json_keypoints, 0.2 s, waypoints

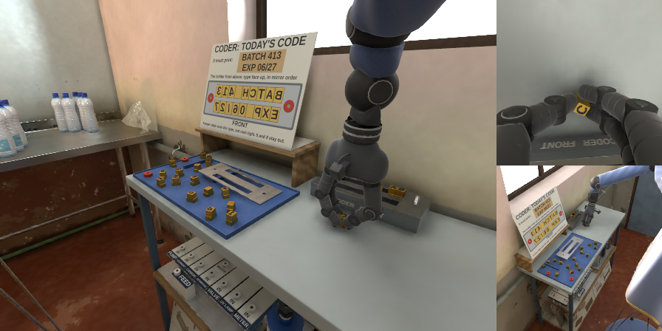R 744 -382 27, 8 10 -99, -6 99 9, 4, tips 0 -14 175, 15 7 175, -15 18 180. Base. Camera 313 -606 320, 58 73 -36, 78 -63 -2
{"arm": {"points": [734.2, -393.8, 145.8, 744.6, -394.3, 25.6, 743.2, -370.5, 27.8], "thumb": [0.0, -13.5, 175.4], "index": [15.2, 7.3, 175.3], "middle": [-15.2, 18.5, 179.7]}, "base": [0.0, 0.0, 0.000]}

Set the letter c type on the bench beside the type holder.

{"arm": {"points": [734.1, -393.8, 145.5, 744.4, -392.3, 25.5, 743.3, -372.4, 27.4], "thumb": [0.0, -12.5, 174.9], "middle": [-15.2, 15.0, 178.8]}, "base": [0.1, 0.1, 0.000]}
